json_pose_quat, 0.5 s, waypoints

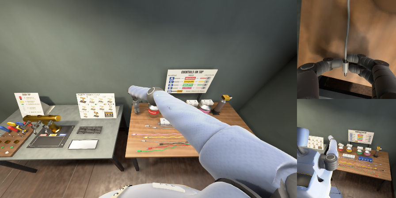R 932 78 2, 0 0 -100, -99 -16 0, 11, tips 0 -21 158, 15 9 160, -15 16 160. Base. Camera 141 -8 970, 71 -5 -70, -8 -100 0
{"arm": {"position": [0.932, 0.078, 0.002], "rotation": [0.001, 0.761, -0.649, -0.001], "gripper": 0.011, "thumb": [0.000, -0.021, 0.158], "index": [0.015, 0.009, 0.160], "middle": [-0.015, 0.016, 0.160]}, "base": [0.000, 0.000, 0.000]}

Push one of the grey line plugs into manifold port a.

{"arm": {"gripper": 0.000, "thumb": [0.000, -0.009, 0.154], "index": [0.015, 0.000, 0.156], "middle": [-0.015, 0.009, 0.157]}}
